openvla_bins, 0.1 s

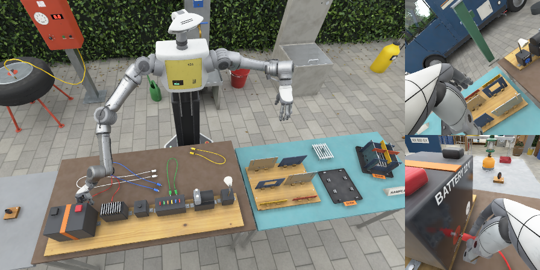R -682 421 1263, 14 92 36, -99 14 1, 0, tips 18 39 122, 20 61 124, 7 49 67, -11 47 60. L 434 -139 1213, -1 61 79, -13 -79 61, 104, tips 9 10 133, 25 -112 135, 6 -113 135, -11 -113 131. Base. Camera 2114, 1 -61 -79

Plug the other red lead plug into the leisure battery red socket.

128 129 127 128 128 128 0 128 128 128 128 128 128 128 128 128 128 128 128 128 128 128 128 128 128 255 128 128 128 128 128 128 128 128 128 128 128 128 128 128 128
